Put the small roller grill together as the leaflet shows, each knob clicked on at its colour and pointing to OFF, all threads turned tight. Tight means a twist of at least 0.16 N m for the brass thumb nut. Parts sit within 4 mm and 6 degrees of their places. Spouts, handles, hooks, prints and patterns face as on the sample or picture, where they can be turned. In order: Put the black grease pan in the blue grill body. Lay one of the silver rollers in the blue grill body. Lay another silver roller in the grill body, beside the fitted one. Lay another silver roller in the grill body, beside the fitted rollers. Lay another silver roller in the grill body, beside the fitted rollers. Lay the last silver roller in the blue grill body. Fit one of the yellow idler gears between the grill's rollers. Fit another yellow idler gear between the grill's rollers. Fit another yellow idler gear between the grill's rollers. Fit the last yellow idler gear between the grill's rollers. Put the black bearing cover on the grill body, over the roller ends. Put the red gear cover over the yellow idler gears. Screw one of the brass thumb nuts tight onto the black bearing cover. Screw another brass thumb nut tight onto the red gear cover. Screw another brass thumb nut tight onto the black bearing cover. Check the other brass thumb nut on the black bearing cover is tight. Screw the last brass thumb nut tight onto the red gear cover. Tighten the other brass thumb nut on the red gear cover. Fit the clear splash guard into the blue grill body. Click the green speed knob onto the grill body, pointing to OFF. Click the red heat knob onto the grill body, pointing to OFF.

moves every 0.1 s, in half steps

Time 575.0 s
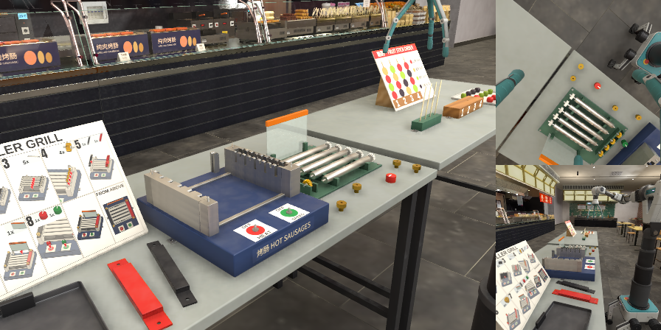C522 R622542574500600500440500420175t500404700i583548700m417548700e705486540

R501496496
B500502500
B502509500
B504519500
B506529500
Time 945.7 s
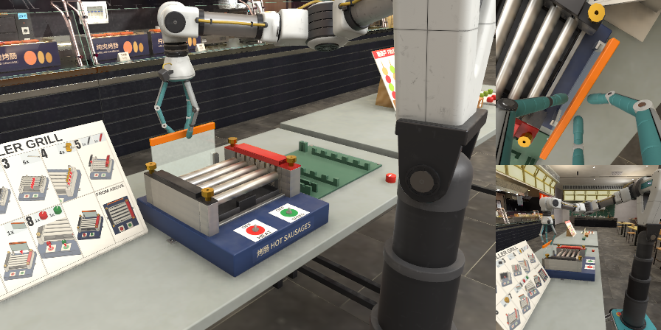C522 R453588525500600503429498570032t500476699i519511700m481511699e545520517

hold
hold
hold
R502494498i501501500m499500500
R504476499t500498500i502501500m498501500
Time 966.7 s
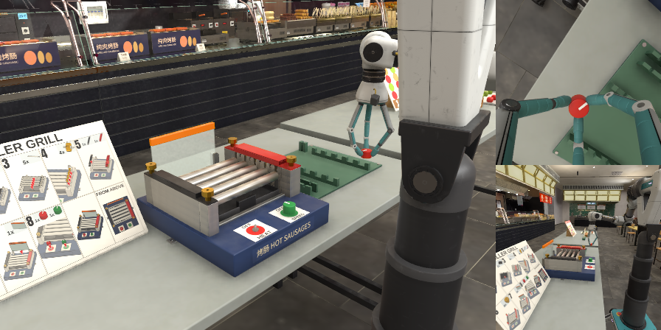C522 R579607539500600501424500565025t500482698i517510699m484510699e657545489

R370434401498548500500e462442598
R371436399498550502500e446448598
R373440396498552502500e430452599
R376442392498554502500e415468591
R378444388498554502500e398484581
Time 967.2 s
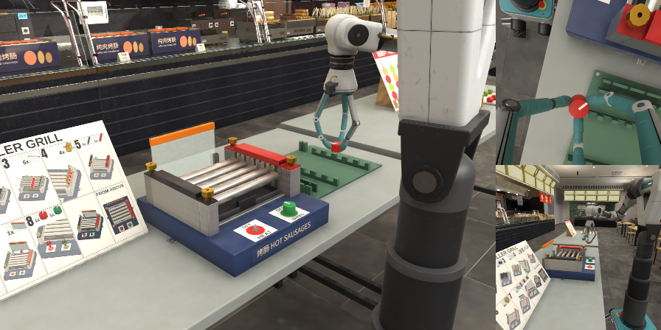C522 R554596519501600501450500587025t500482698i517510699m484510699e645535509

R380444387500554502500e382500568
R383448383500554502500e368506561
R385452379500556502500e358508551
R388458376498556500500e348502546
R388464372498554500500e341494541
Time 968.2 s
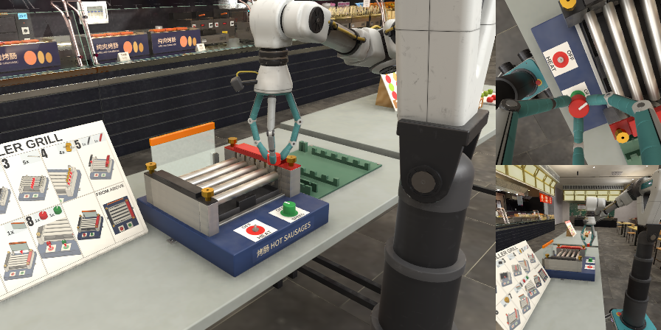C522 R511587471501600500517499599025t500482698i517510699m484510699e584536524

R431588387500542502500
R449610414500538502500
R466620439500532502500
R483608465500524502500e511562453
R493584481e521546467
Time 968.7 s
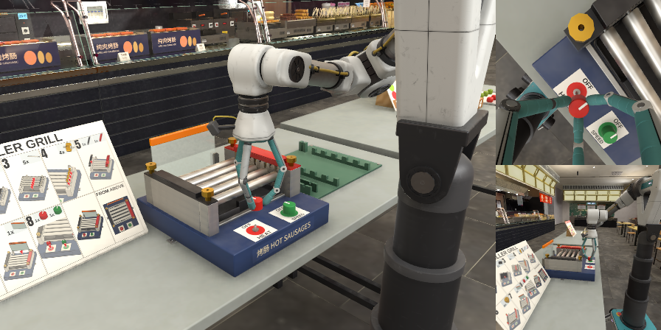C522 R502608457501600500539500592025t500482698i517510699m484510699e572548513

R497552490500508502500t500510497i484490494m516492494
hold
hold
R500502498
hold
hold
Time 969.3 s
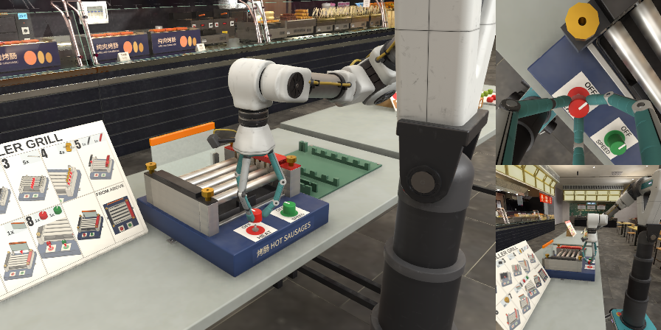C522 R502613457500600500541500591025t500482698i517509699m484510699e574551510

R500506498502502498500
R501512496
R501518496502504498500
R501520496502502498500
R501522496
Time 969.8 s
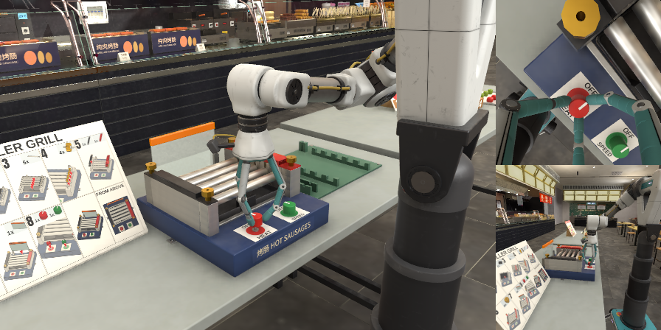C522 R502616457501600501542499591025t500482698i517509699m484510699e574552509

R501520496
R498514498
R500508498
hold
hold
hold
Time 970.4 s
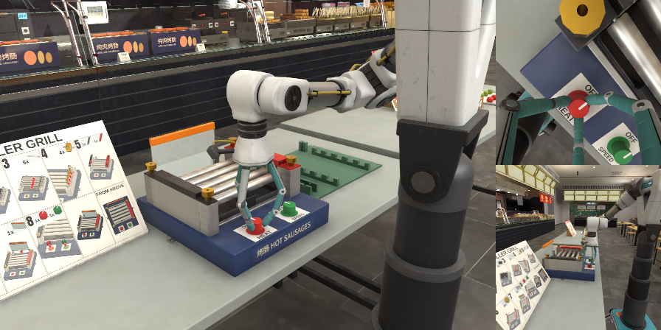C522 R502618457501600501542498591025t500482698i517509699m484510698e574553508

R500502498t500517495i475487490m524486491
R500504498t500521493i471484487m528484488
R500508498i470484487m529484487
R500510498
R500512498m529484487
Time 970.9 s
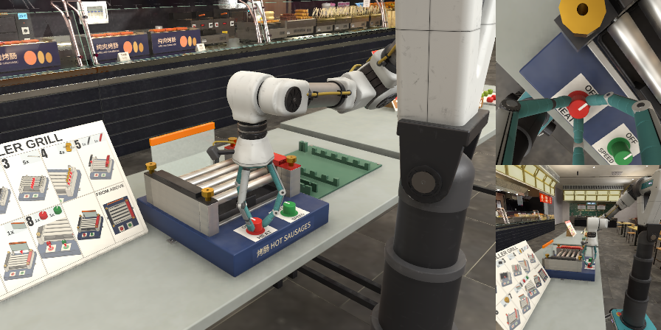C522 R501619457501600501542498591024t500482698i516509698m484510698e574554508

R500514498
R500516498
R500518498
R500520498
R500522498t500521492i472483488m529483487
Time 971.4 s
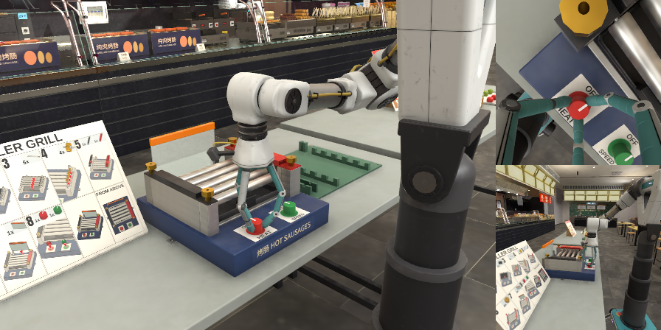C522 R501619457501600502542498591023t500483698i515510698m484510698e574554508

R502526498
R502526498
R502526498
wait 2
R502520498
R502512498
R502506498
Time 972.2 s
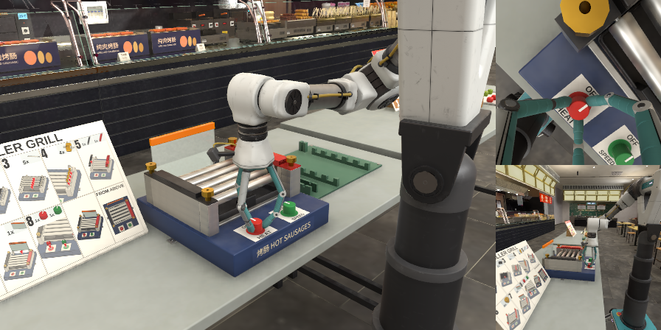C522 R501620457501600502542498591023t500483697i515510698m483510698e574554508

R502502498
R502496498
R502492498e503492508
R502490498
R500492498
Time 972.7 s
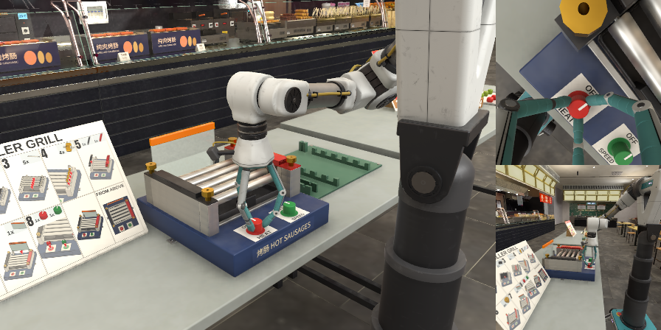C522 R502619457501600501542498591024t500482697i516509698m484509698e574554508

hold
Ri471484487m528484488
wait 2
R500496498t500511497i485491495m515492495
R500498498t500499500i500499500m501500500
Ri501500500m499500500
R500500498t500499500i501501500m499501500
Rt500499500i501501500m499501500
Rt500499500i502501500
Rt500499499m499501499
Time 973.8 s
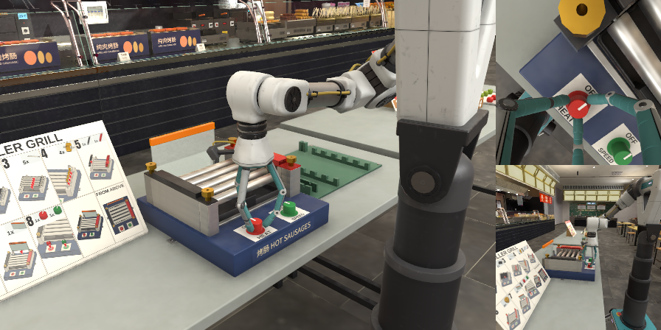C522 R501619457501600501542498591031t500479698i519511699m481511699e574553509

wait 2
Rt500498501i502501500m498501501
R501496496t500497502m498501501
R501476496t500497502i502502501m498501501
R503450496t500498501m499501501
R507418493i501501501
R512394489t500499500m499501500e481474520
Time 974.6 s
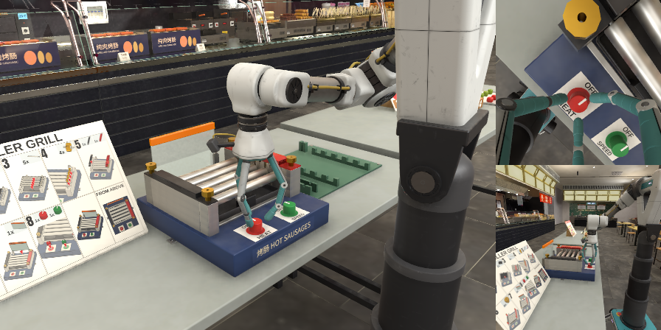C522 R502613456501600501542498591038t500475699i522513700m478513700e573552509

R521380483e475470519
R528378476e477486505
R529400478e487504492
R523434483e496512487
Re501510492
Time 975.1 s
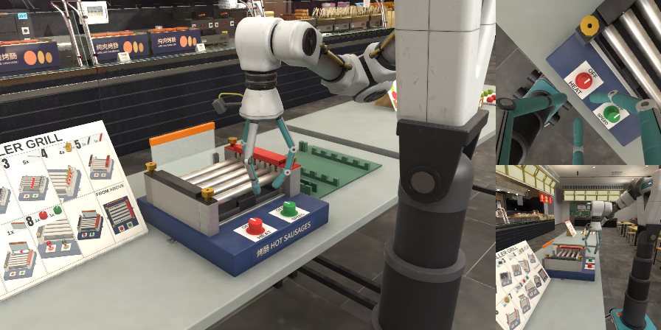C522 R506593453501600501542499591039t500474699i522513700m477513699e570550510

hold
hold
hold
hold
hold
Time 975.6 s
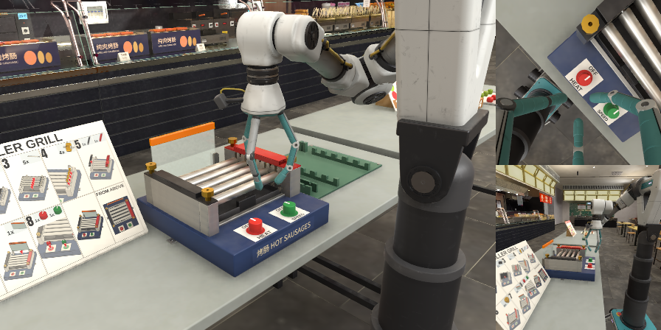C522 R507591453501600501542498591039t500474699i522513700m477513699e569551509

hold
hold
hold
hold
hold
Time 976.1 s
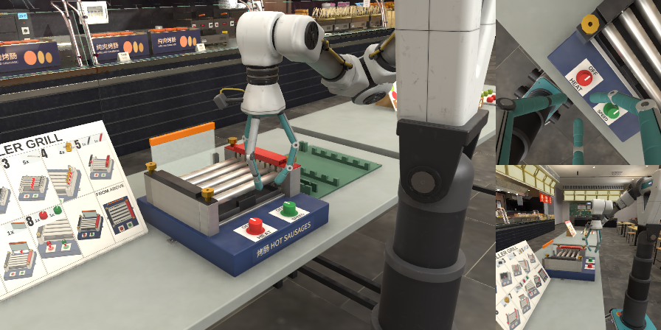C522 R507591453501600501542498591039t500474699i522513700m477513699e569551509

done
